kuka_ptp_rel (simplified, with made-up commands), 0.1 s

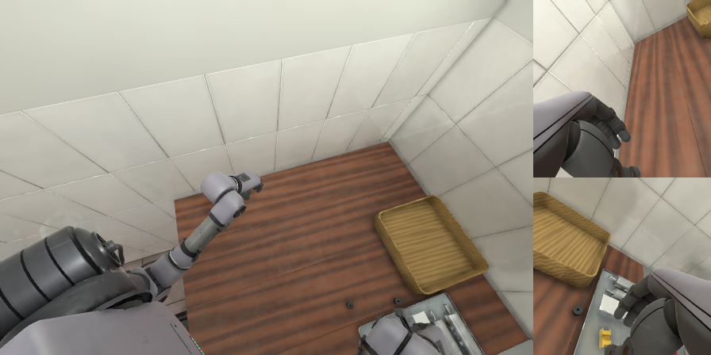R joints -9 1 113 -24 -77 44, 403 -346 198, 0 1 -100, 73 -69 0, 31, tips 15 24 124, 23 70 125, 5 70 125, -13 70 122, -33 71 110. L joints -15 6 125 4 -74 4, 390 290 217, 0 0 -100, -100 0 0, 31, tips 15 -24 125, 23 -70 126, 5 -70 125, -13 -70 121, -33 -71 109. Torso joints 746. Base. Head 43 63. Camera 206 43 939, 33 31 -89, 68 -73 0

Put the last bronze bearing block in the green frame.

R: PTP_REL {A1 1.70, A2 0.48, A3 -2.61, A4 -1.91, A5 -2.53, A6 6.90}
R: GRIP(31.5)
